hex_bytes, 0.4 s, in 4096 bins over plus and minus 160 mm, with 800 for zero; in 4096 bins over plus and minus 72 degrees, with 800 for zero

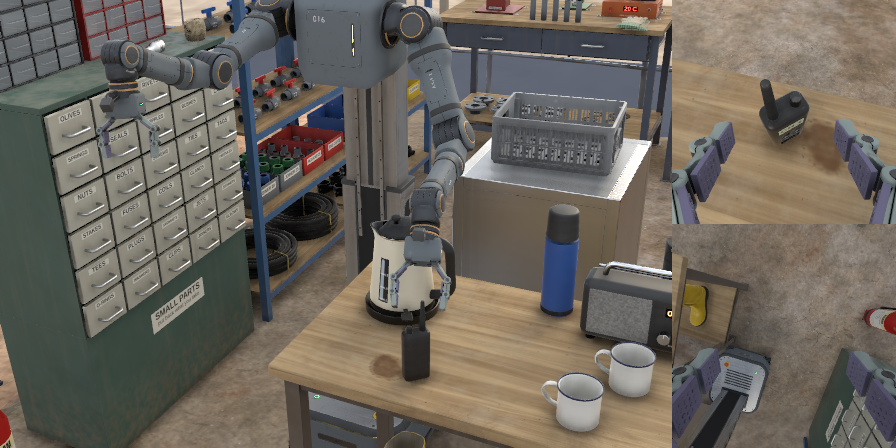R -496 668 1785, 1 98 -21, -97 5 22, 106. L 133 926 1522, -15 70 -69, -98 0 21, 88. Camera 1941, -2 43 90, 100 4 0

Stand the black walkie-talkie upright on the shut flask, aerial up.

8008008008008008000007F27FA9B98008008002BD
